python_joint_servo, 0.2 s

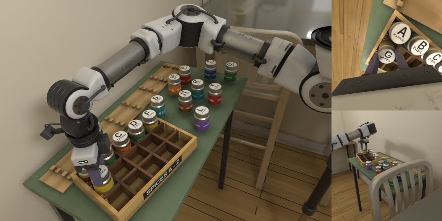R joints 6 104 -96 91 -76 84 47, 664 351 97, -1 -1 -100, 60 -80 1, 43. Torso joints 586. Base. Camera 297 578 585, 44 -65 -62, -86 -51 -7
arm.servo_j([0.100, 1.817, -1.678, 1.588, -1.321, 1.474, 0.817])
arm.gripper.move(0.043)
torso.move(0.586)
base.move(0.000, 0.000, 0.000)

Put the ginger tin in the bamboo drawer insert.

arm.servo_j([0.099, 1.806, -1.692, 1.595, -1.337, 1.458, 0.819])
arm.gripper.move(0.034)
